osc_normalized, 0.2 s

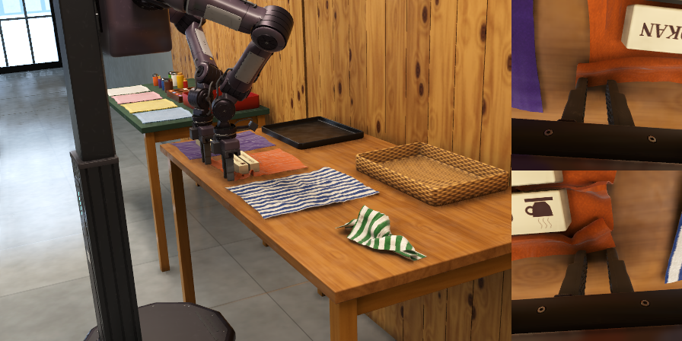R 261 -113 13, 0 0 -100, -5 -100 0, 22. L 262 88 14, 0 0 -100, -5 -100 0, 21. Base. Camera -367 -1773 588, 38 87 -30, 91 -41 -6

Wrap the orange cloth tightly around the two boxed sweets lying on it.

[0.002, 0.003, -0.008, 0.000, 0.000, 0.000, 0.60, 0.000, 0.000, 0.000, 0.000, 0.000, 0.000, 0.62, 0.000, 0.000, 0.000]
